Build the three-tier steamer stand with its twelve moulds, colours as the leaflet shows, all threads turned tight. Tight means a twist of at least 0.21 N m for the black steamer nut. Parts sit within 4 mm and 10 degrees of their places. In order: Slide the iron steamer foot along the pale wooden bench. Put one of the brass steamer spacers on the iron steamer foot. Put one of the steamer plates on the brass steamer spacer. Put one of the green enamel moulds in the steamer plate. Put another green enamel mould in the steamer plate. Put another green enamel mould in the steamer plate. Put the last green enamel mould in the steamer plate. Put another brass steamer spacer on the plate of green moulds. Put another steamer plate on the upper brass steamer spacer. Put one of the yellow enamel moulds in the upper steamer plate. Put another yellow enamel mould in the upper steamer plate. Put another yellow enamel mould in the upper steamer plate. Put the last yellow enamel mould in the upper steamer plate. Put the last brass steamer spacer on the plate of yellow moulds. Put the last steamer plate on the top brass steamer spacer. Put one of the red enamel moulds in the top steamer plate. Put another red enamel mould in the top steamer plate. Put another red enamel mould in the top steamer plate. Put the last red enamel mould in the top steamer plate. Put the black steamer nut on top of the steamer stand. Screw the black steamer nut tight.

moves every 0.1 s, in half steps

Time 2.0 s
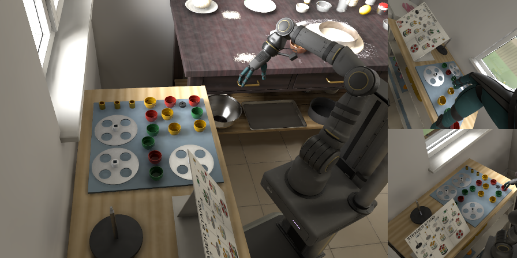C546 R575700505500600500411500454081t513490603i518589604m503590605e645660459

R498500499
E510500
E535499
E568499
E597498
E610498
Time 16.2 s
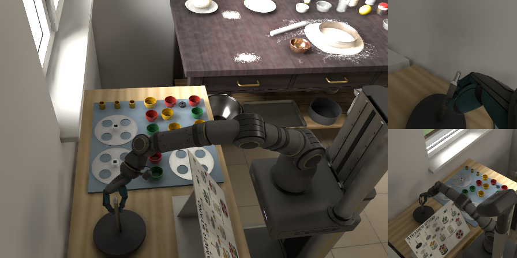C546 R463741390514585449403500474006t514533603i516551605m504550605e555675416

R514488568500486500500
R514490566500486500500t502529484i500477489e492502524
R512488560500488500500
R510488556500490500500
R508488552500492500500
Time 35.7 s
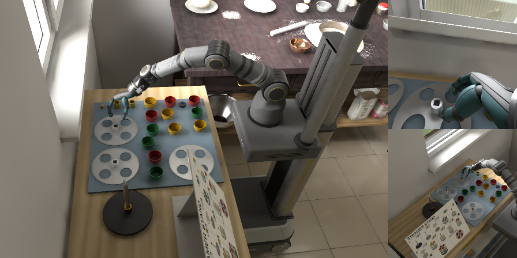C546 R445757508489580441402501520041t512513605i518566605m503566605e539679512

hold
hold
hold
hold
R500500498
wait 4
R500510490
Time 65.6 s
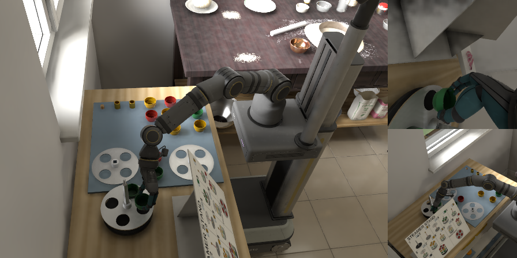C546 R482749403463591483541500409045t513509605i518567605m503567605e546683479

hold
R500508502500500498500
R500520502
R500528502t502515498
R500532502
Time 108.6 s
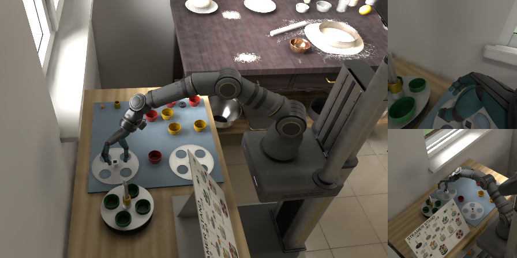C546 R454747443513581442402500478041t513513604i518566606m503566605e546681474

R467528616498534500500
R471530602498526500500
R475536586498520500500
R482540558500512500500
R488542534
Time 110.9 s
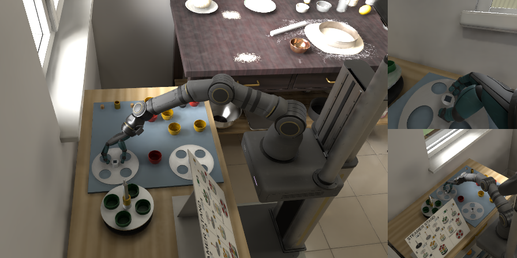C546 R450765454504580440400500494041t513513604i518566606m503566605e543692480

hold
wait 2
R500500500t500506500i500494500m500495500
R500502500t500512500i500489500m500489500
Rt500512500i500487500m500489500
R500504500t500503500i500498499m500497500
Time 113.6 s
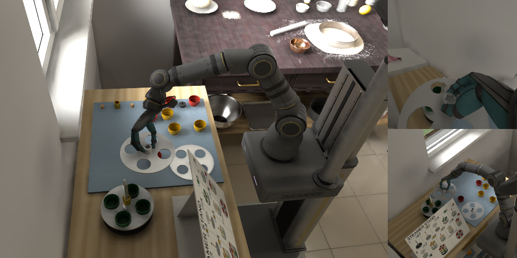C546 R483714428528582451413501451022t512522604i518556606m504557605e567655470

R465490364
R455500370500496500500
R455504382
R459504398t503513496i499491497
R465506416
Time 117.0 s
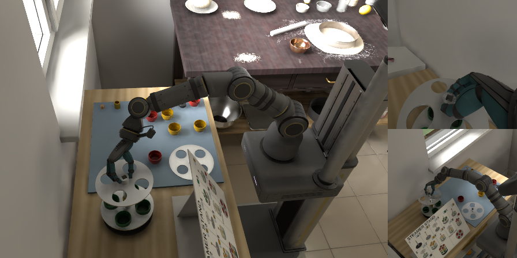C546 R467723406526584452413499450022t513522604i518556605m504557605e551670461

R502534502
R500544502
R500558502
R500568504
R502568504
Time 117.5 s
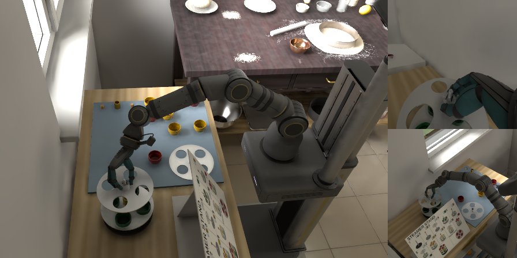C546 R467732405526584452413498450022t514522604i518556605m504557605e549673462

R502562502
R502546502
R502534502
R500522502
R500516502
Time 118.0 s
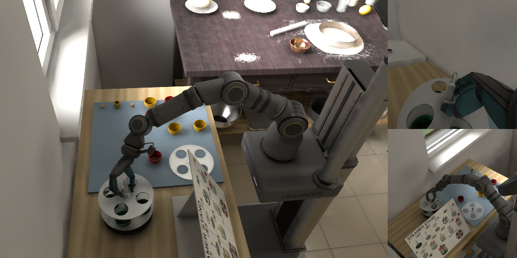C546 R467741405526584452413499450022t514522604i518556605m504557605e547676463

hold
hold
hold
hold
R502500502t500506499i500495499m500497499
Rt500501500i500499500m500499500
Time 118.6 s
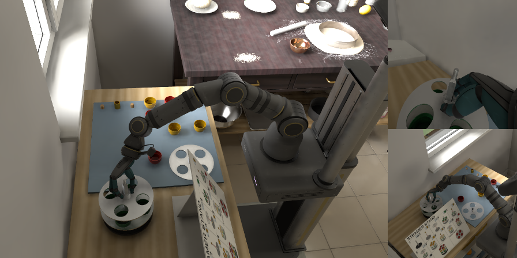C546 R467743405526584452413498450023t513522604i518557605m504557605e547677463

R502498502t500499500i500501500m500501500
R500492504t500499500i500502500m500502500
R496476516t500498500i500502500m500502500
R492460532t500497500i500502500m500503500
R502448562t500492500i500509500m500508500
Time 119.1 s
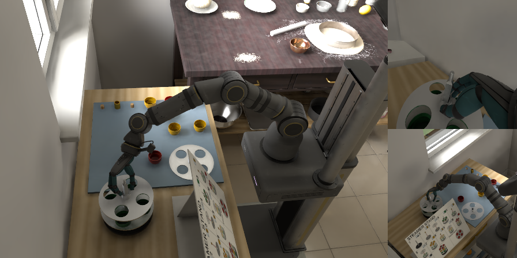C546 R467740408526584452413498450029t513519605i518560606m504561605e547676463

R519448588502500502500t500487500i499513500m500513500
R543460610504500502500t500483500i499516500m500516500
R561474624508500504500m500511500
R575488627510500504500e564430548
R581498629510498504500e566436542
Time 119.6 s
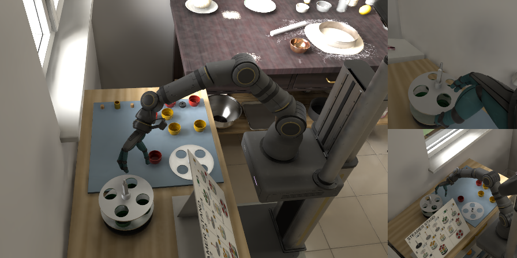C546 R476734429524586455413498450063t513501605i517577606m504577605e556665472

R583506629510498504500
R583512631512498504500
R583516629512498504500
R583518629514498504500
R583520629514498504500
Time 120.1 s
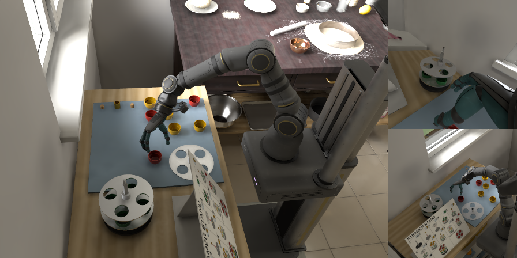C546 R491736453521590462414499450064t513501605i517577606m503577605e568655479

R583522629514498506500
R583522629514498506500
R583522627514498506500
R581522627512498504500
R581522627512498504500
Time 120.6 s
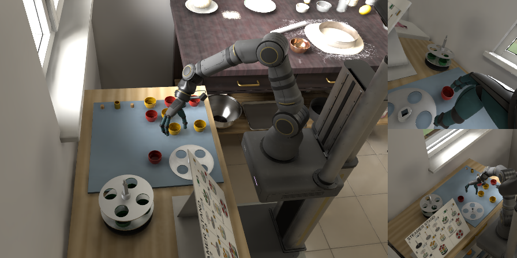C546 R507740478517594470414499449064t513501605i517577606m504577605e577651483

R581522627512498504500
R581522627512498504500
R579522623510500504500
R575524616508500504500
R565528602506500502500
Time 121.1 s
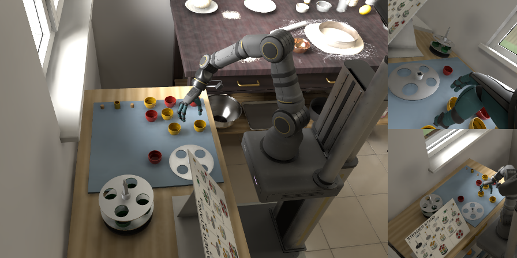C546 R522745501514596476414500449064t513501605i517577606m503577605e582651488

R555532584
R540540560504500500500
R526544538
R514536518
hold
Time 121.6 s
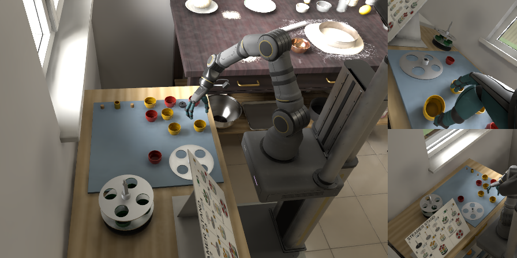C546 R528752511514597478414500449064t513501605i517577606m504577605e581654494

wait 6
R498500498
hold
hold
R502516496
R506532492
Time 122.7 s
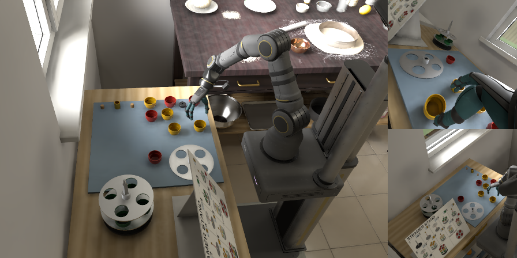C546 R528753511514597478414501449064t513501605i517577606m503577605e581655495

R508546488
R510550486
R510546488
R508540488
R506528492
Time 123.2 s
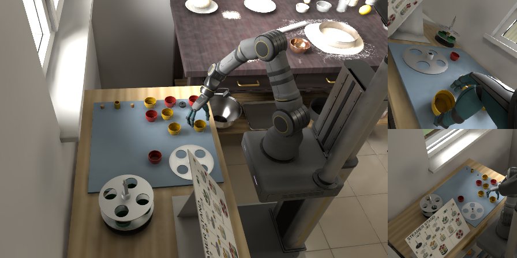C546 R530761509514597478414501449064t513501605i517577606m503577605e579657498

hold
hold
hold
hold
R498500500t500503500m500497500
R498502500t500508500i500494500m500492500
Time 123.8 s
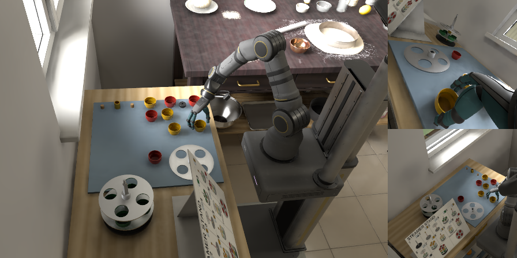C546 R531763508514597478414501449062t513502605i517577606m504576605e579658499

R498504500t500512500i500490500m500488500
Rt500512500m500489500
R500504500t500504500i500491500m500495500
Ri500501500m500499500
R500502500t500507499i500499499m500498499
R500496500t500514498i500496499m500496498
R498474498i500494500m500495499
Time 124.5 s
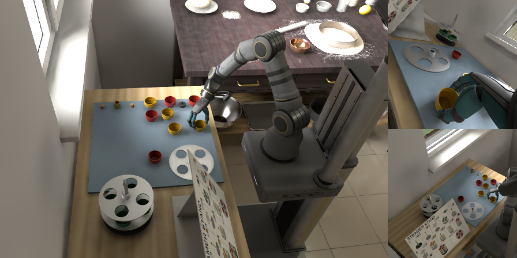C546 R531764508514597478414501449046t514510604i518569605m503569605e578658499

R494446492t500514499i500491500m500492499
R480424472i500491499
R462414446
R443424416t500514498
R429438394
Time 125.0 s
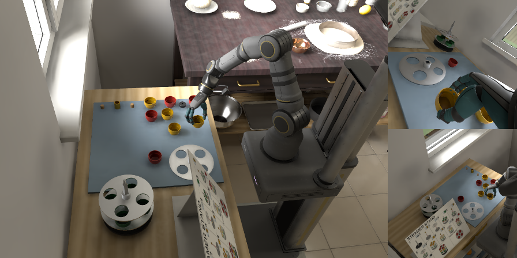C546 R528753504514597478414501449045t513510605i518567605m503567605e582652491

R421454383
R415462377
R413468373
R413468373
R415470373
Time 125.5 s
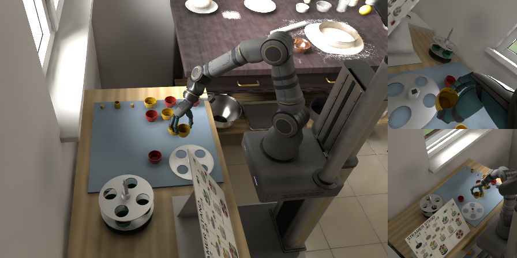C546 R511744479514597479414501449045t513510605i518568605m503567605e580650482

R415470373
R415470373
R413470373
R413470373
R415470373500500500500
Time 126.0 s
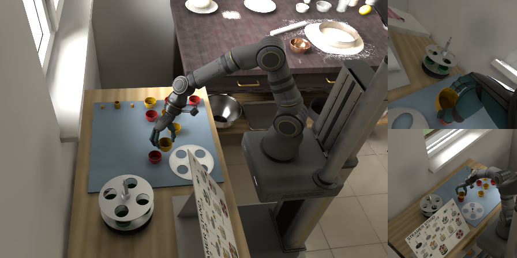C546 R496739458515597479414501448045t513510605i518568605m503567605e574651476

R415470373
R415470375
R417472379
R421474385
R429480396
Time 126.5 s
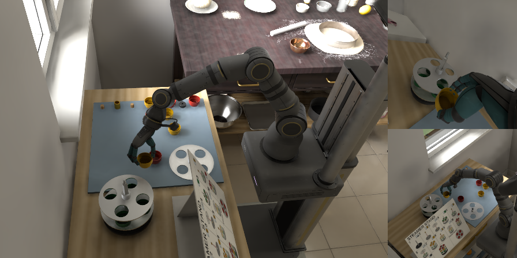C546 R478733432515597479414502448045t513510605i518568605m503567605e563657468

R439488410
R452504432
R466516452
R480518472
hold
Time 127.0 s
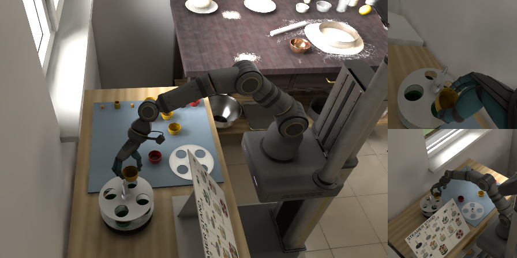C546 R469734419515597479414502448045t513510605i518568605m503567605e556664461

hold
hold
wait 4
R500498504
hold
hold
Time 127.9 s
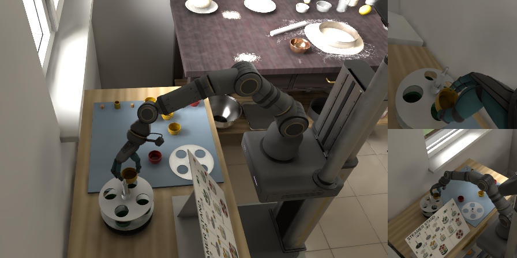C546 R469734418514597479414501448045t513510605i518568605m503567605e555665461

hold
hold
R504510500504500502500
R506522500506500504500
R506530500
R504532502t501515498i499493500m501493499
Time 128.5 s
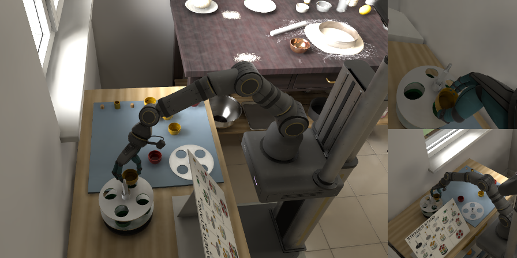C546 R469737418513597481414501448045t513510605i518568605m503567605e556665461

R502534502502500502500
R500532502
R500528502
R500524502
R500516502
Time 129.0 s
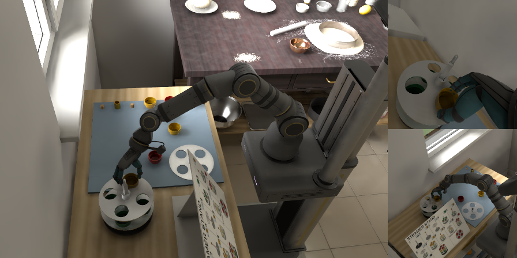C546 R470743418512598482414501449045t513510605i517568606m504568606e554666461

hold
hold
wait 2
R500500500t500507499i500496499m500496499
Rt499500500i500499500m500499500
R500498500t500499500i500501500m500501500
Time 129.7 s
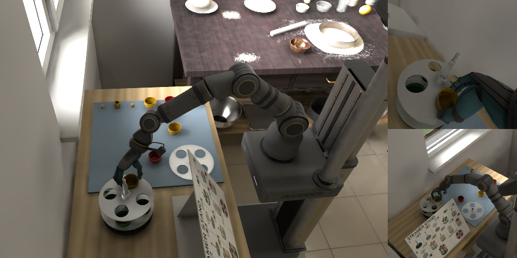C546 R470744418512598482414501448046t513510604i518568606m504568606e554667461

R500492502t500499500i500502500m500502500
R500474508t500499500i500503500m500503500
R500456518t500498500i500503500m500503500
R502446552502500500500t500492500i500508500m500508500
R503450586504502500500t500493500
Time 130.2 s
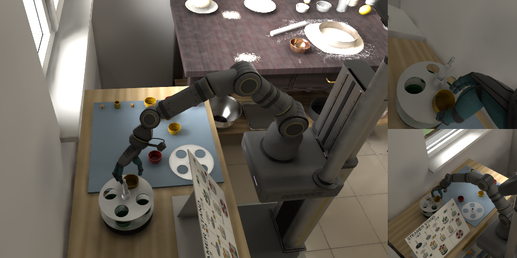C546 R470739420512598482414501448055t513506605i518573606m503573606e556665462

R505462620506502502500
R505474640506504504500
R507486650508504504500
R507490652508504504500
R507492652510504504500
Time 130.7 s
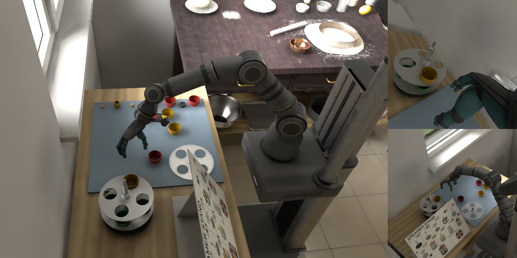C546 R471734445510599486413501450065t513501605i518578606m503578606e560660471

R507494654512504506500
R509498654512506506500
R507500654512506506500
R507506652512506506500
R507512652514506506500
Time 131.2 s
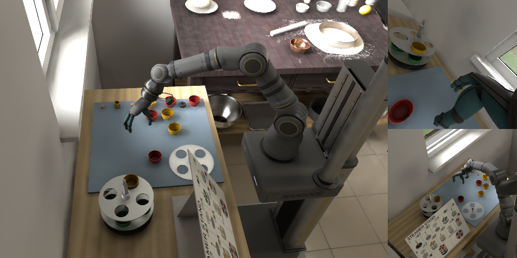C546 R472734474505600493412501453065t513501605i518578606m503578606e563659480

R507518652514506508500
R509524652514506508500
R507528650512506508500
R507530650512506506500
R507530650510506506500
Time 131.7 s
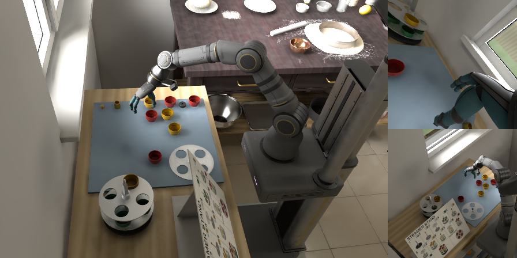C546 R473738503501600501410501457065t513501605i518578606m503578606e563663489

R507532648510504506500
R507532644510504506500
R507534634508504504500
R507536618508504504500
R507540600
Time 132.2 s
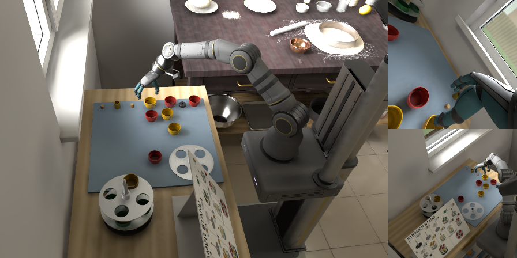C546 R475744530498600506409501459065t513501605i518578606m503578606e561673500

R504546572
R502548546
R500538524
hold
hold
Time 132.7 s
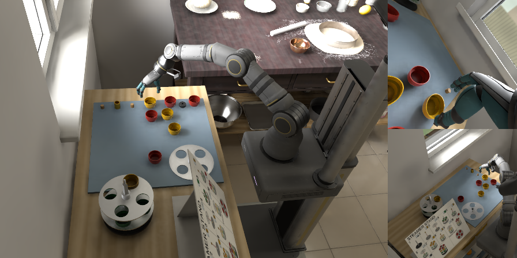C546 R475752540497600508408500460065t513501605i518578606m503578606e560682505

hold
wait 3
R500498498
R500500496
hold
hold
